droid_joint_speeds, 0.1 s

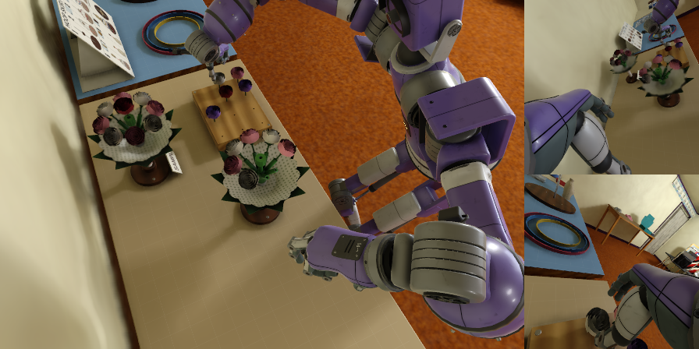R joints 133 42 -127 80 -98 102 -32, 524 -392 130, -5 -11 -99, -39 -91 12, 61, tips 15 8 125, 23 84 125, 6 84 125, -10 40 66. L joints 100 81 -20 90 107 -108 -23, 395 435 423, 0 0 -100, -77 64 0, 80, tips 15 1 124, 24 -94 125, 6 -94 125, -10 -40 66. Torso joints 378. Base. Camera 531 625 984, -9 -55 -83, -99 15 0

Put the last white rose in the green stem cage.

[-0.22, -0.06, 0.00, -0.11, -0.06, -0.16, 0.06, 0.44, 0.001, 0.016, 0.000, 0.000, -0.027, 0.000, 0.002, -0.026, 0.000, 0.000, 0.000, 0.000, -0.01, 0.01, 0.00, 0.00, 0.01, 0.00, 0.00, 0.17, 0.000, 0.000, 0.000, 0.000, 0.000, 0.000, 0.000, 0.000, 0.000, 0.000, 0.000, 0.000, 0.000, 0.000, 0.000, 0.00]
